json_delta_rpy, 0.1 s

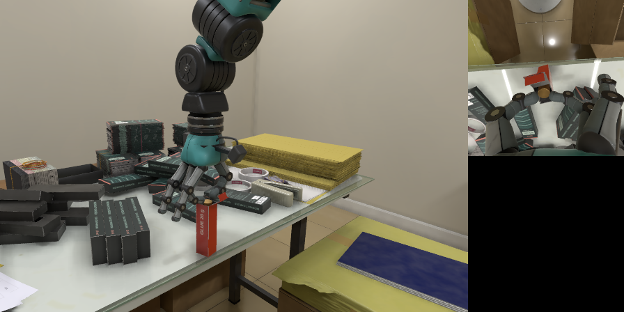R 545 24 101, -1 0 -100, -1 100 0, 13, tips 0 -17 108, 19 76 116, 0 11 109, -19 76 116. Camera 124 379 335, 68 -68 -26, -70 -71 3

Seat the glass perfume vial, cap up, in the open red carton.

{"arm": {"position": {"x": 0.0, "y": 0.0, "z": 11.5}, "grip": 0.20, "thumb": {"thumb_x": 0.0, "thumb_y": -2.3, "thumb_z": 0.0}, "index": {"index_x": 0.0, "index_y": 3.0, "index_z": -2.0}, "middle": {"middle_x": 0.0, "middle_y": 3.9, "middle_z": 0.0}, "ring": {"ring_x": 0.0, "ring_y": 3.0, "ring_z": -2.0}}}
